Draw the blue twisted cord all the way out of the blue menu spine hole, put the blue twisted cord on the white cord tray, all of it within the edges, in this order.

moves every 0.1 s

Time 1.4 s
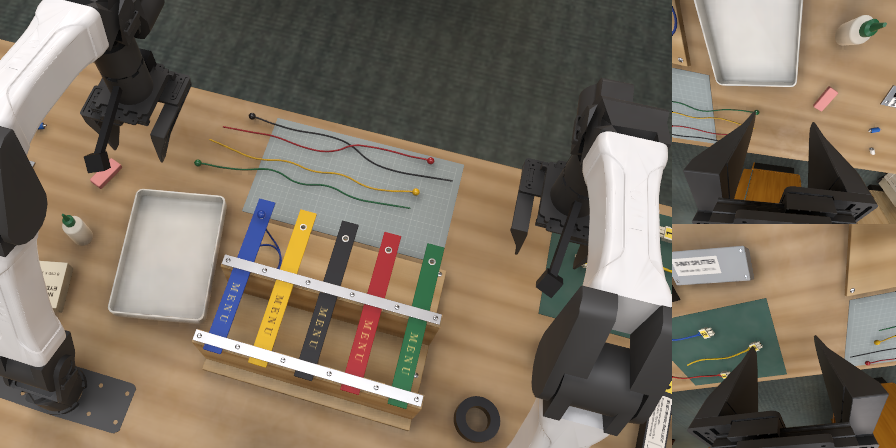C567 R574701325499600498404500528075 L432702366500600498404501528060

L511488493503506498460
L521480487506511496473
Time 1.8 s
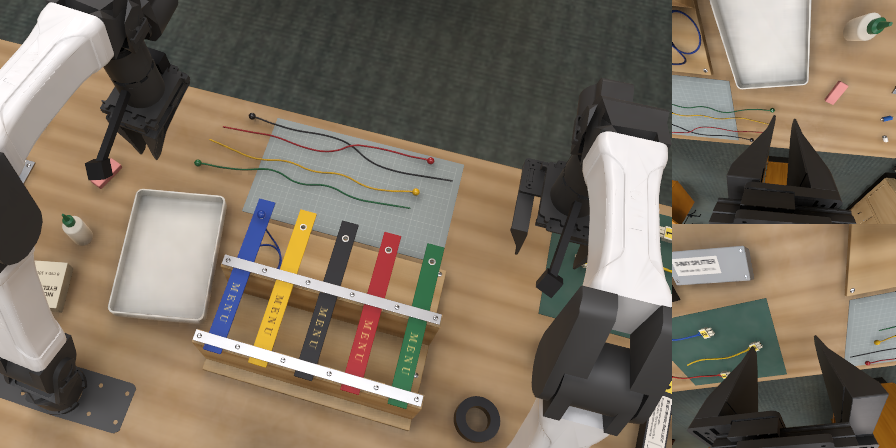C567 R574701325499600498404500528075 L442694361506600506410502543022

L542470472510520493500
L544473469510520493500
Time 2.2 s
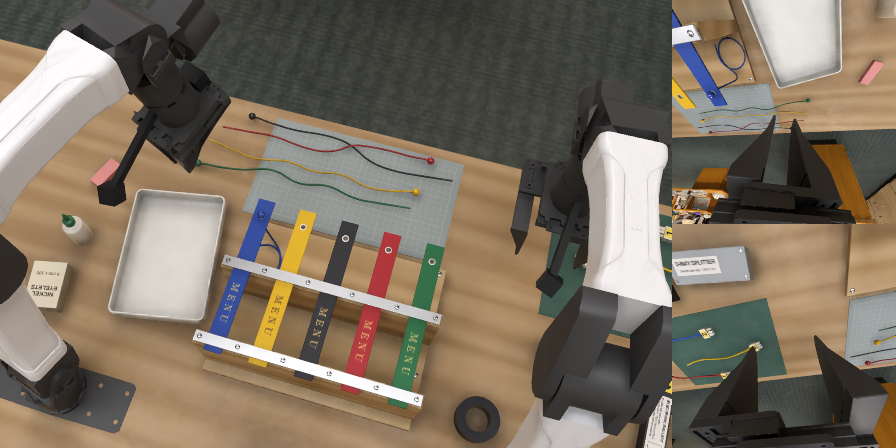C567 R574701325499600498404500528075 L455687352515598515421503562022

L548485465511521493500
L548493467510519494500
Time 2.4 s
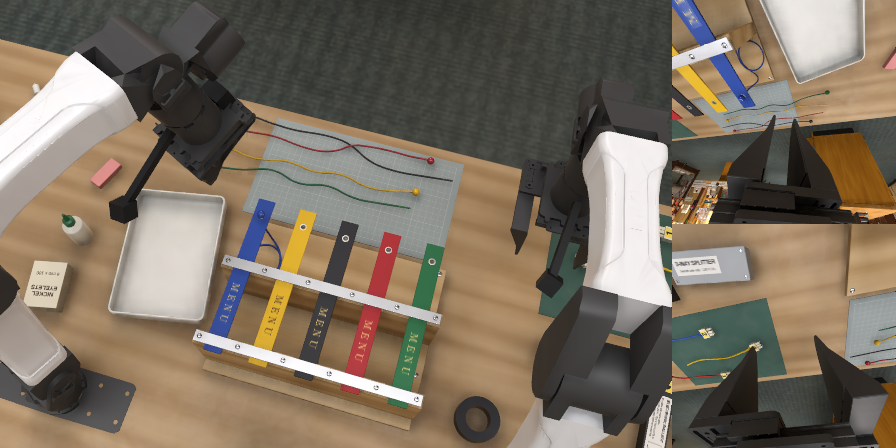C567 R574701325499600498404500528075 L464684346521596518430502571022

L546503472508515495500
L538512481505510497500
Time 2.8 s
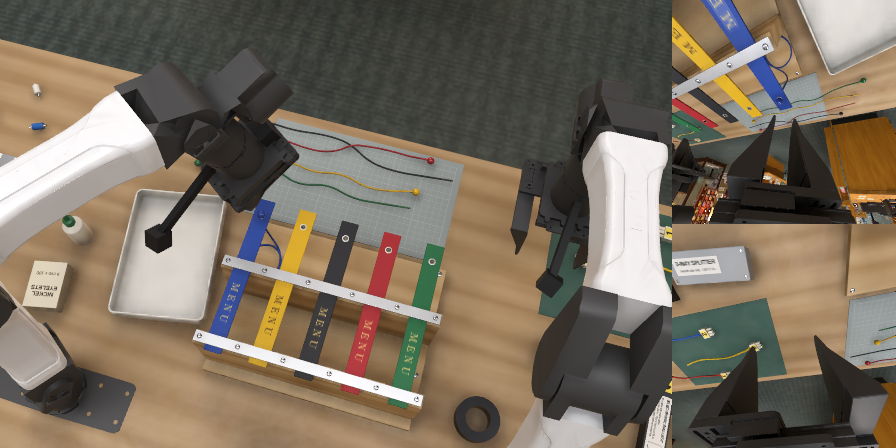C567 R574701325499600498404500528075 L476688340527594521438500579022

L507511499
hold
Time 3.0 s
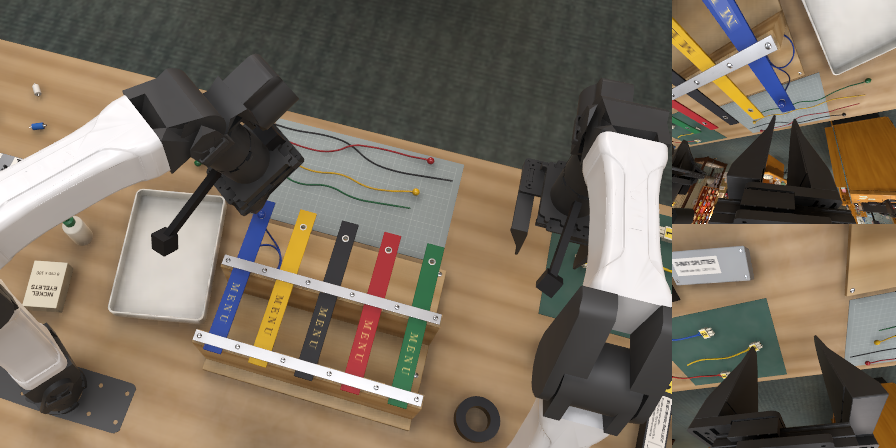C567 R574701325499600498404500528075 L477689340527594521438500579022

hold
L501505500
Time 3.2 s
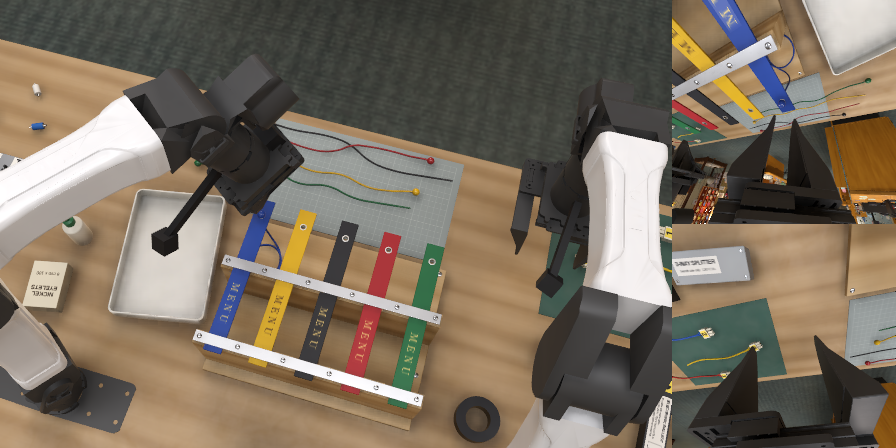C567 R574701325499600498404500528075 L477689340528594521438500579022

L503512501
L505519501
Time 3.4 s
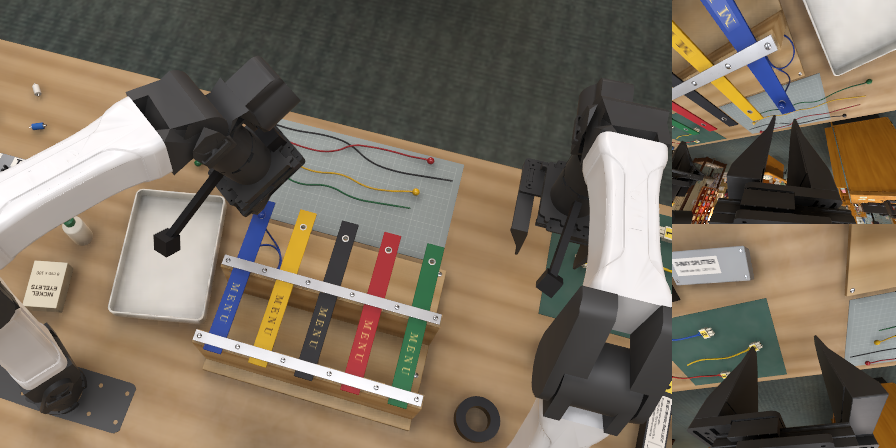C567 R574701325499600498404500528075 L477691340527594521438500579022

L506523501
L505522500
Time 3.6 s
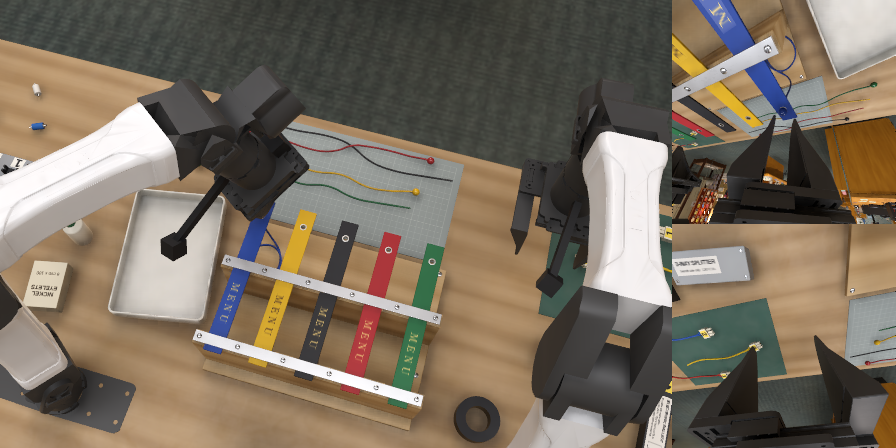C567 R574701325499600498404500528075 L478695340527594521438500579022

L503518500
L502513500
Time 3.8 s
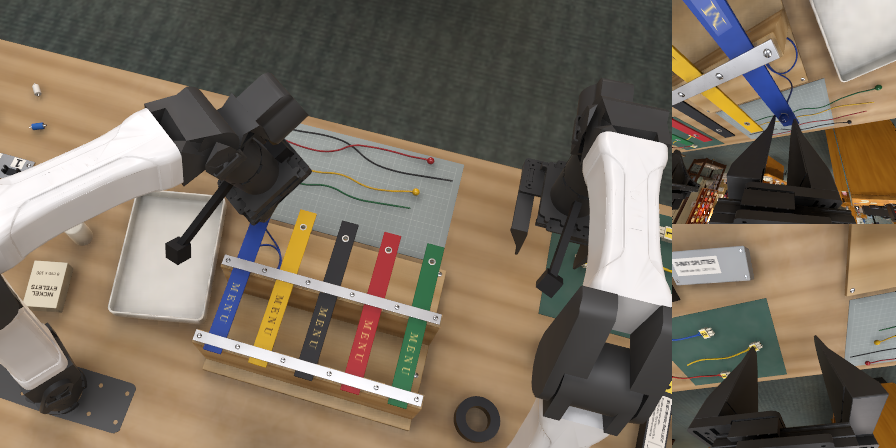C567 R574701325499600498404500528075 L479697340527594521438500579022

L501509500
hold
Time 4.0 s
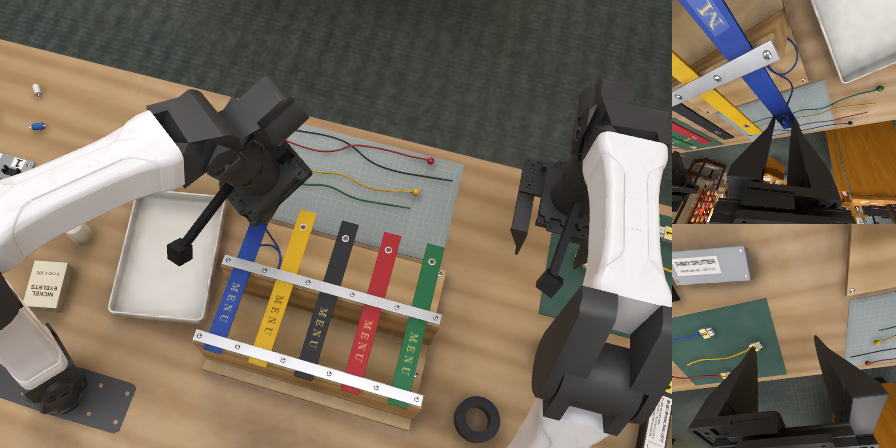C567 R574701325499600498404500528075 L479698340527594521438500579022

hold
L500505500500500501478
hold
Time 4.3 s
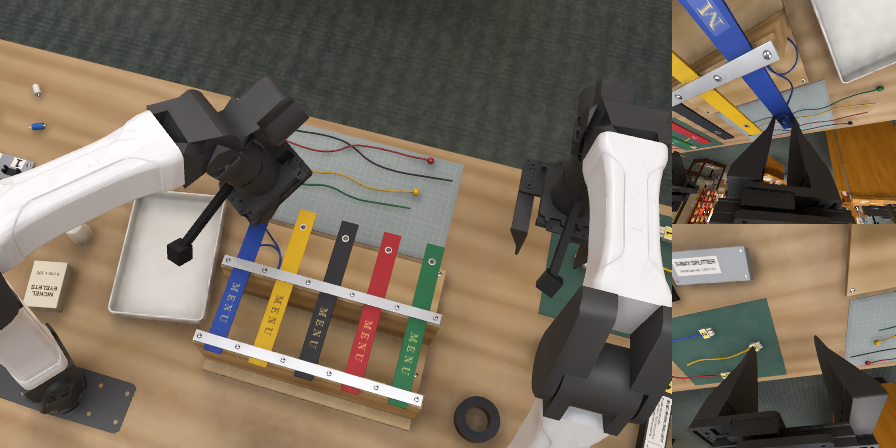C567 R574701325499600498404500528075 L479698340528594521438500579011

hold
hold
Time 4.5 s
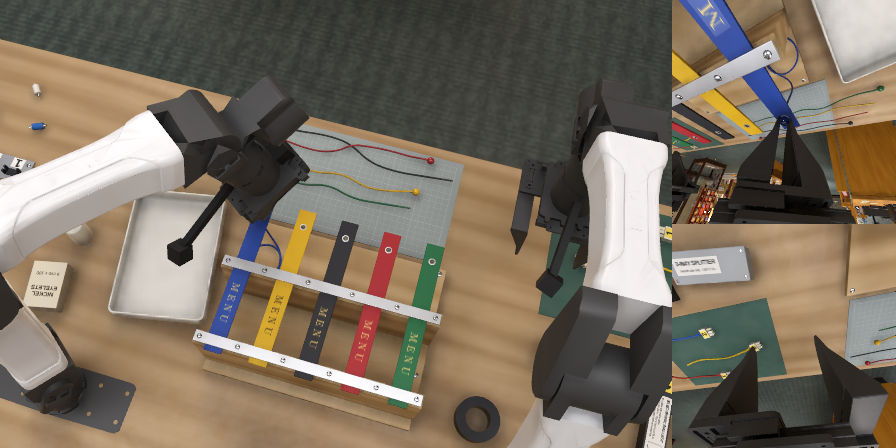C567 R574701325499600498404500528075 L479698340528594521438500579010

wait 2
L499496500502500499500
L500487501504500496500
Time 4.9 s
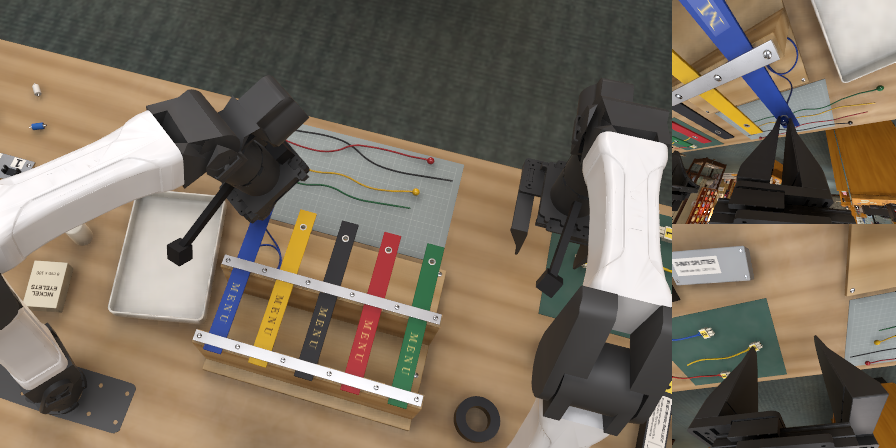C567 R574701325499600498404500528075 L479697340528593522438500579010

L500472501507500492500
L500460500509500489500
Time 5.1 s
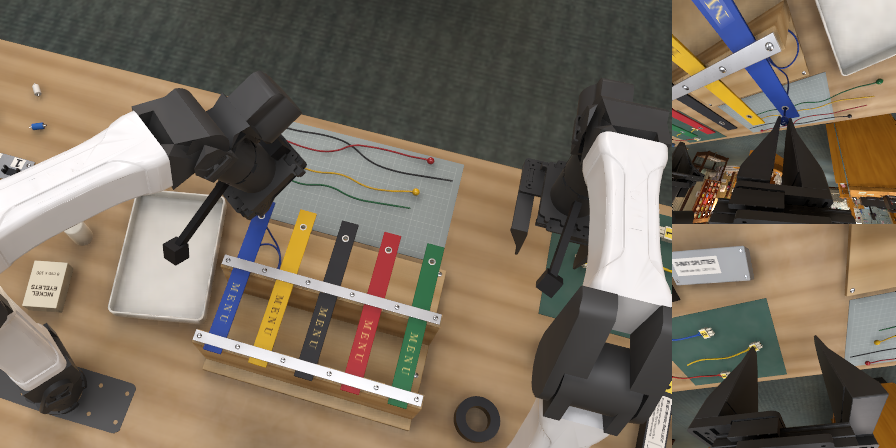C567 R574701325499600498404500528075 L479693340532591525438500579010

L500449500511500486500
L502441500512500485500
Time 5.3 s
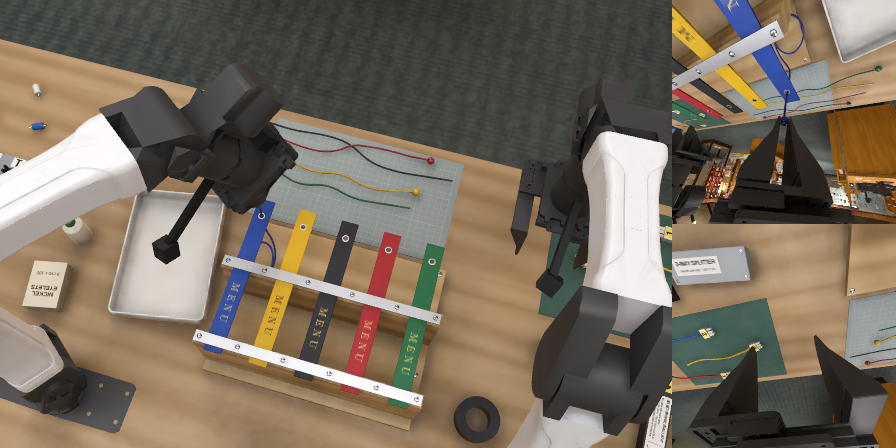C567 R574701325499600498404500528075 L479684340539587531438500579010

L503436500513500484500
L502435501513500483500
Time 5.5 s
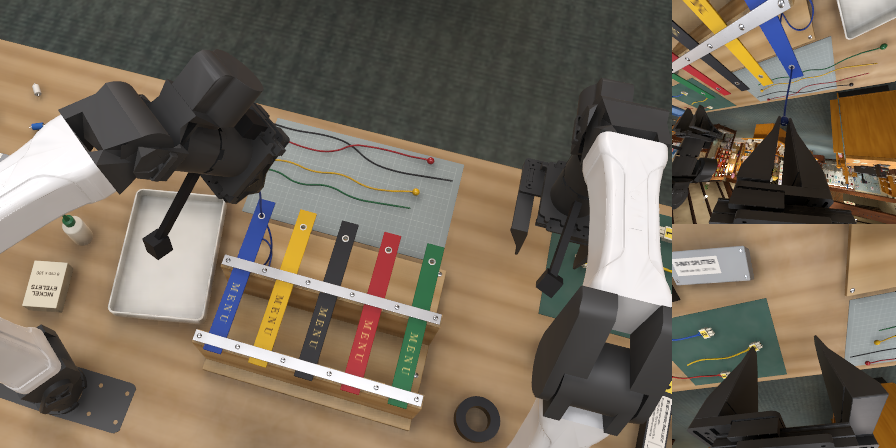C567 R574701325499600498404500528075 L480674340547580537438500579010

L501436500513500483500
L501437499514500484500
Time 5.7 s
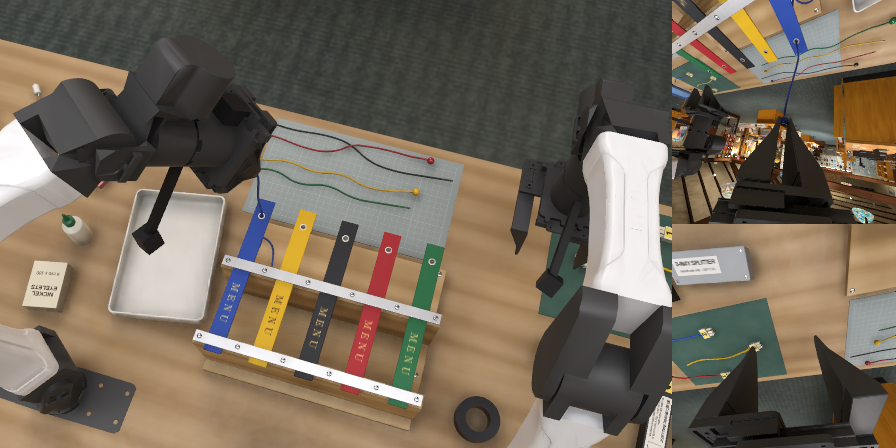C567 R574701325499600498404500528075 L480664340555572542438500579010

L501436500514500484500
L501436500513500483500
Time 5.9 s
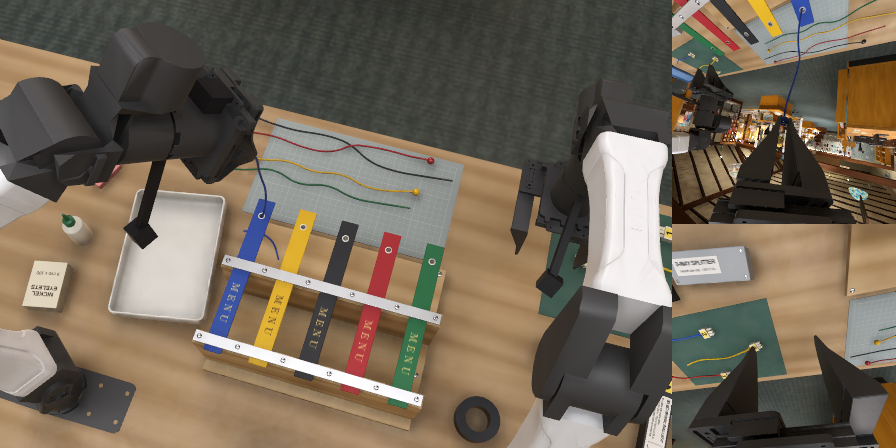C567 R574701325499600498404500528075 L480653340561564548438500579010

L501436500513500483500
L500437499514500483500
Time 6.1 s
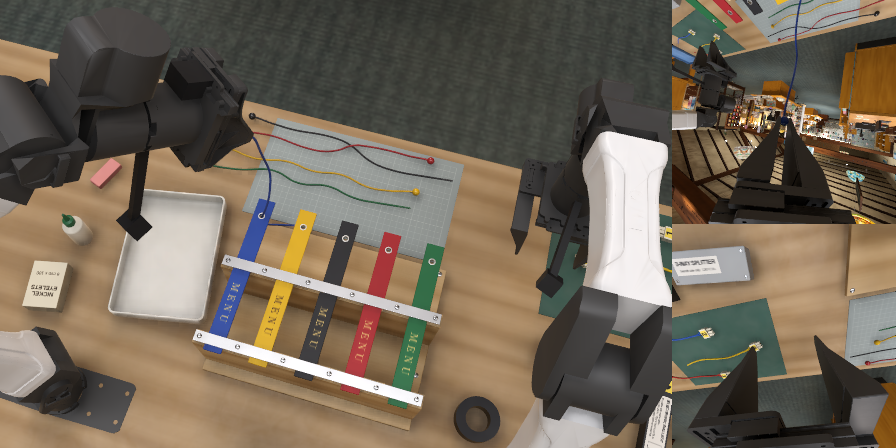C567 R574701325499600498404500528075 L480643340566554552438500579010

L499437499514499483500
L496437498513499483500
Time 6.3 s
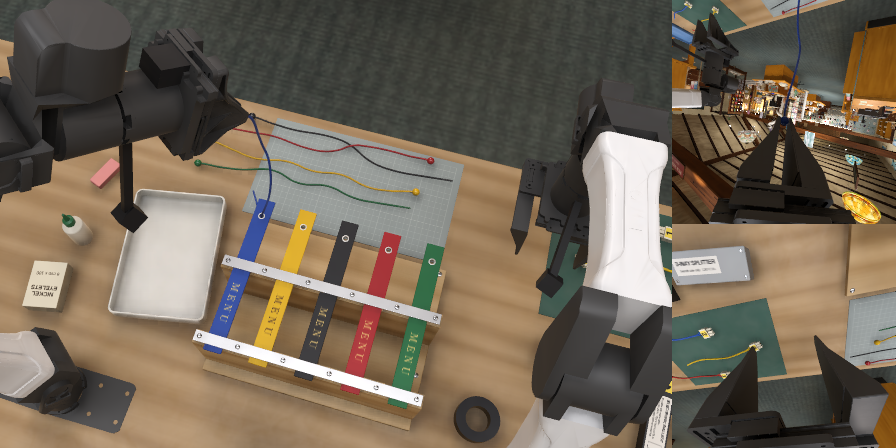C567 R574701325499600498404500528075 L480633340571543556438500578010

L492436499513499484500
L487438500513498484500
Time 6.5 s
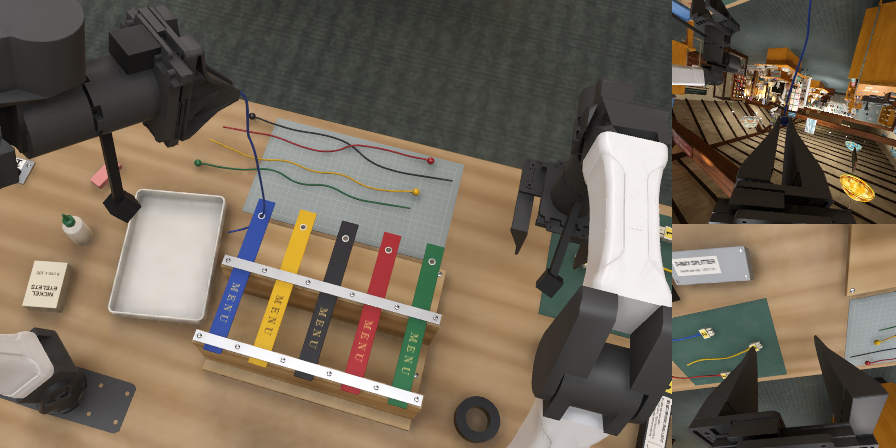C567 R574701325499600498404500528075 L479623340574533559438500578010

L481441500513496485500
L475445501513494486500
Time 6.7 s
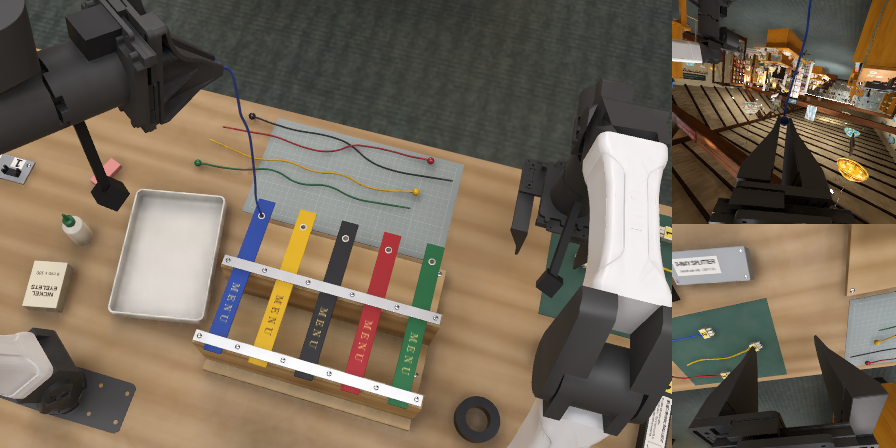C567 R574701325499600498404500528075 L476613340575522563436500577010

L467452499511493488500
L460461499509492491500
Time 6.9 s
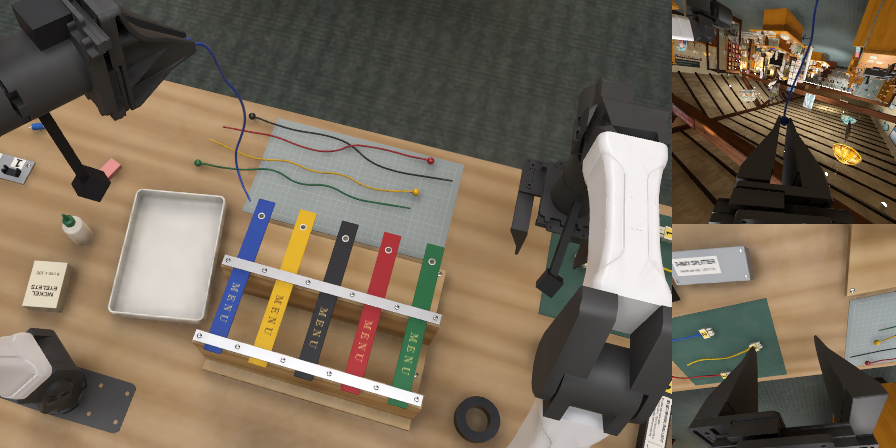C567 R574701325499600498404500528075 L470606340573513567433500574010

L454474499506489494500
L452487499503488497500
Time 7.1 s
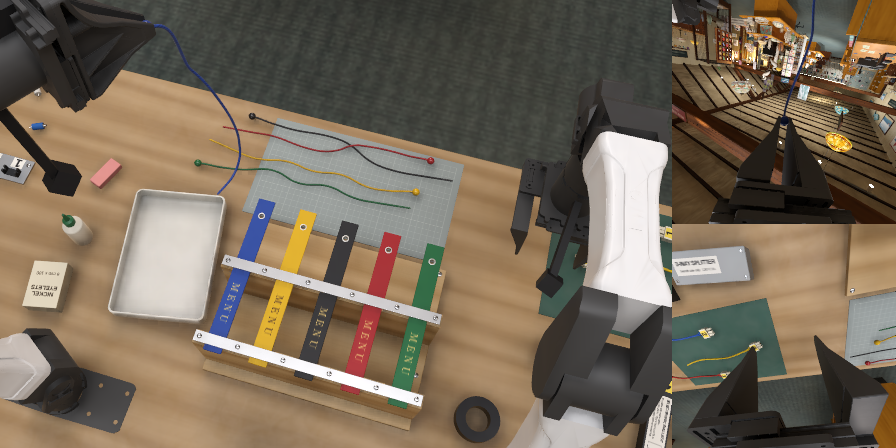C567 R574701325499600498404500528075 L463602340569509572428500569010

L451501498499487501500
L451513498496486504500
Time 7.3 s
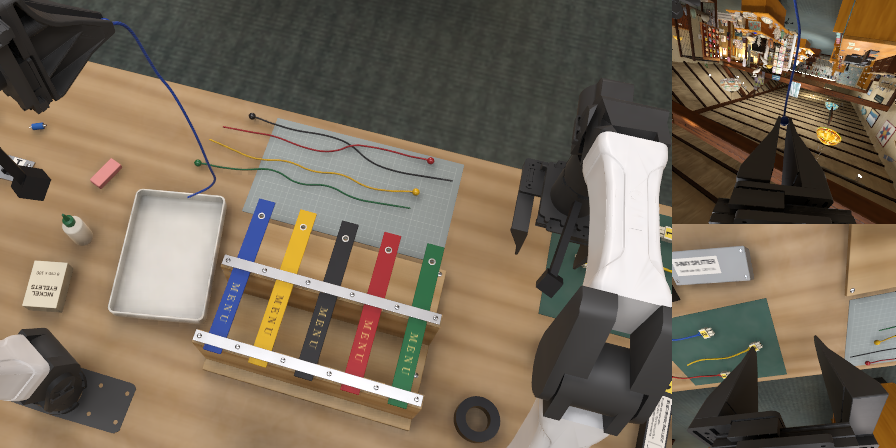C567 R574701325499600498404500528075 L454603340563510577423500563010

L456527498491486507500
L461538498488487508500
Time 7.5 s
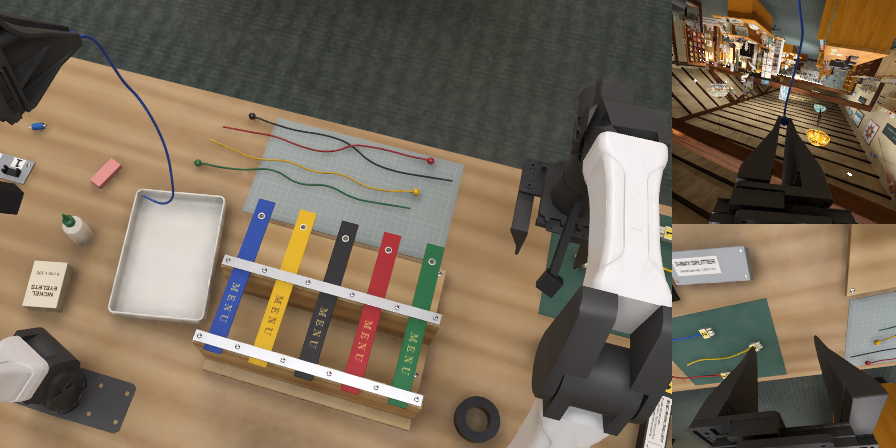C567 R574701325499600498404500528075 L447607340556517581418500557010

L468546500485489509500
L473551500483491510500
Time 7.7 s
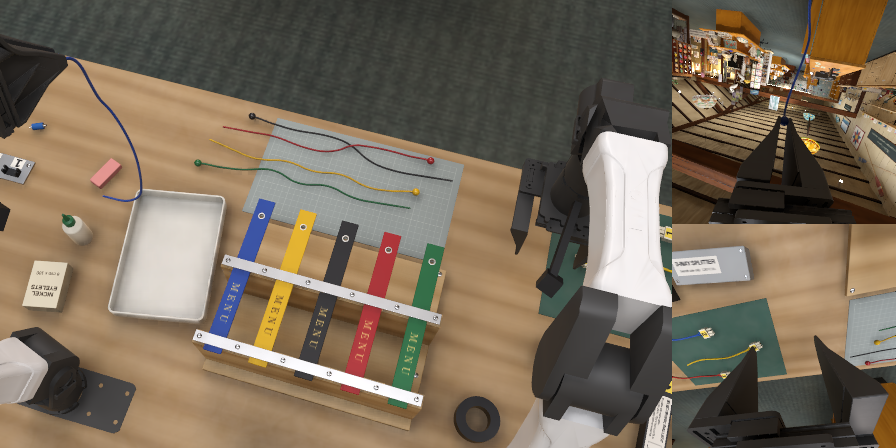C567 R574701325499600498404500528075 L441615340549527583414500551010

L481552500483493510500
L487549499483495509500
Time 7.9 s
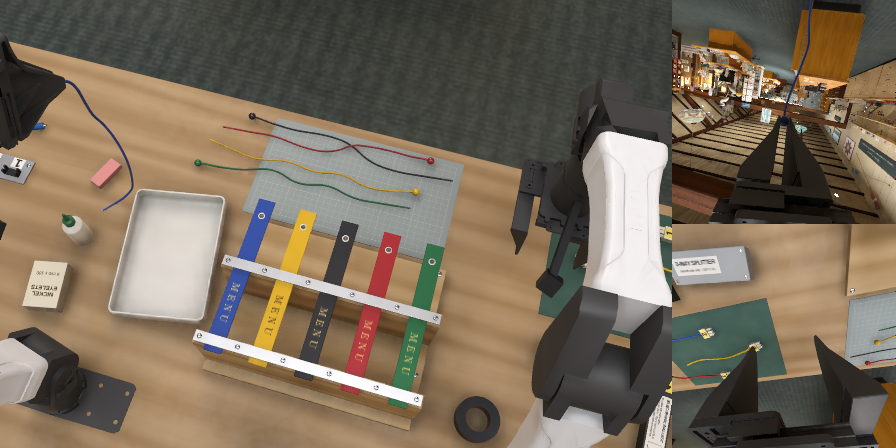C567 R574701325499600498404500528075 L438624340544538581412500548010

L492541499486497507500
L495530499490499505500
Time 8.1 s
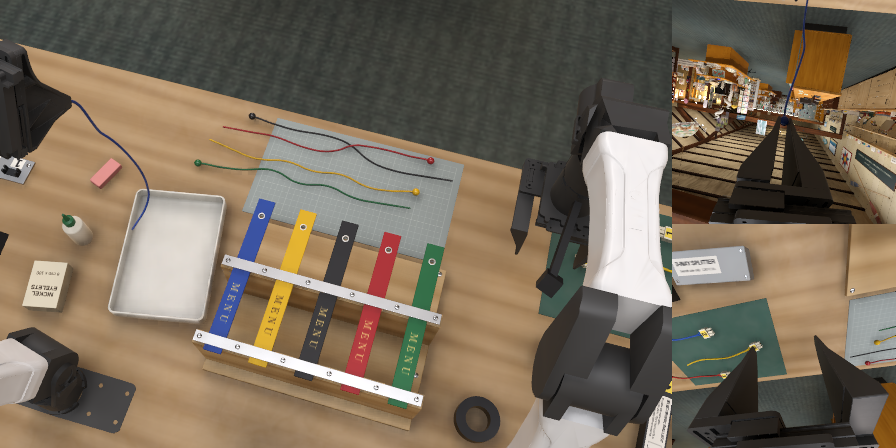C567 R574701325499600498404500528075 L437631340541546579411500546010

L498519500494500503500
hold
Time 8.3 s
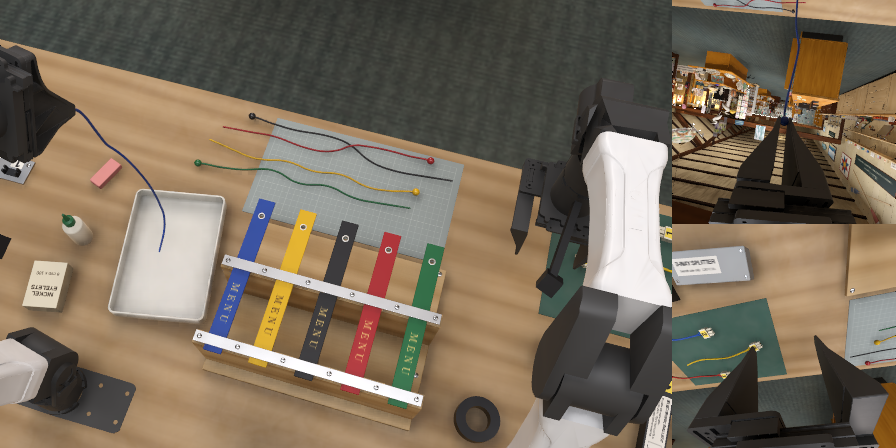C567 R574701325499600498404500528075 L437634340540549577411500546010

hold
hold
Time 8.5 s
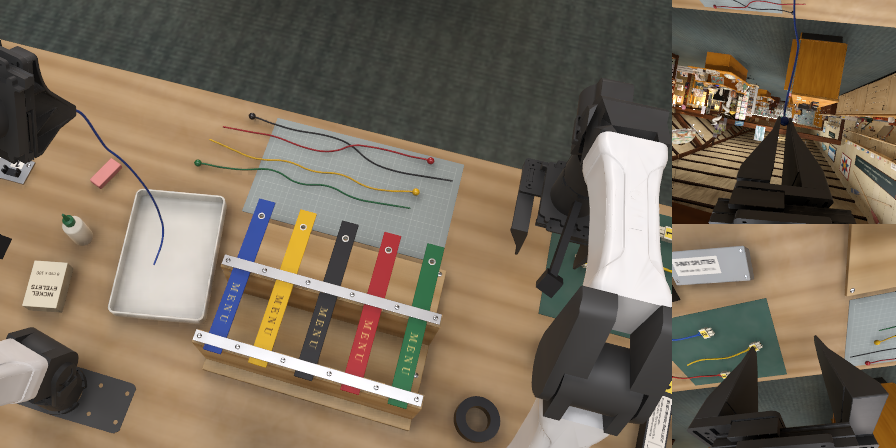C567 R574701325499600498404500528075 L437634340540550577411500546010

hold
hold
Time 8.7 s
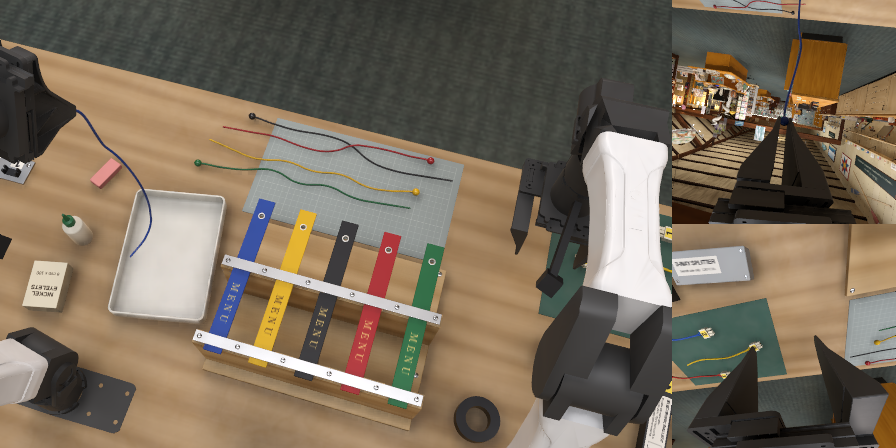C567 R574701325499600498404500528075 L437634340540550577411500546010

hold
hold
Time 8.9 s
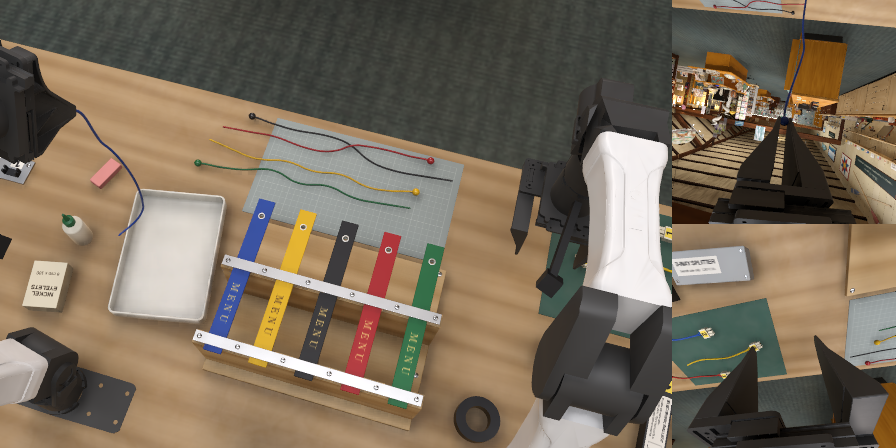C567 R574701325499600498404500528075 L437634340540550577411500546010

hold
hold
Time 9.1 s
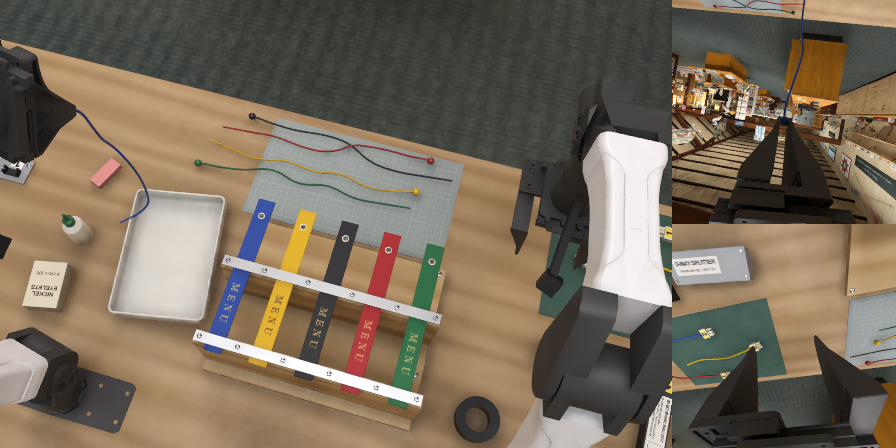C567 R574701325499600498404500528075 L437634340540550577411500546010

hold
hold
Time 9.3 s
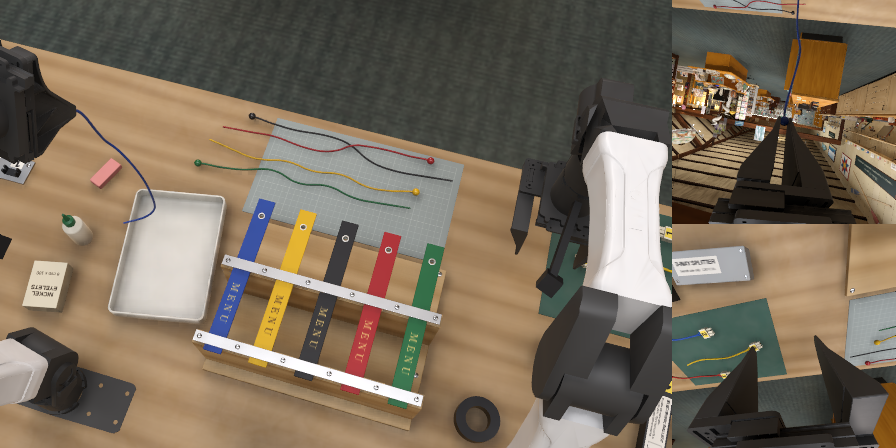C567 R574701325499600498404500528075 L437634340540550577411500546010

hold
hold
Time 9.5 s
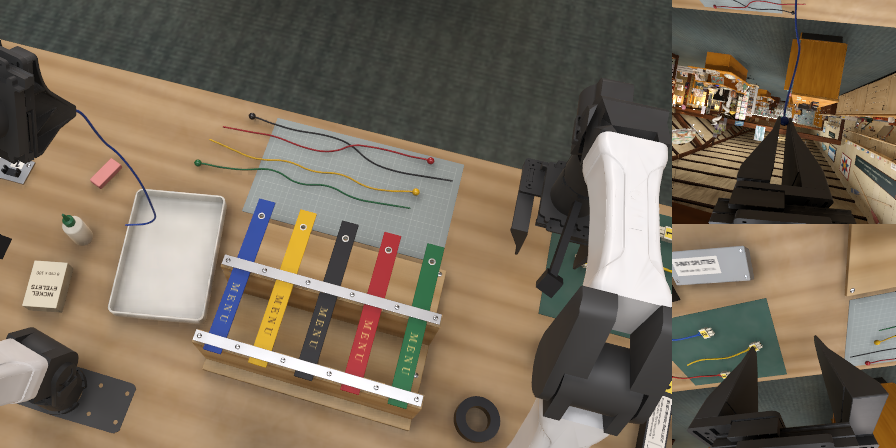C567 R574701325499600498404500528075 L437634340540550577411500546010

hold
hold
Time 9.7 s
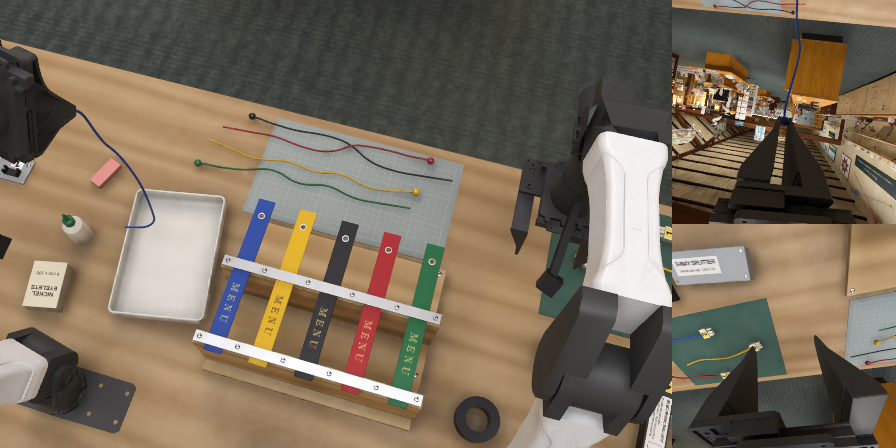C567 R574701325499600498404500528075 L437634340540550577411500546010

hold
hold
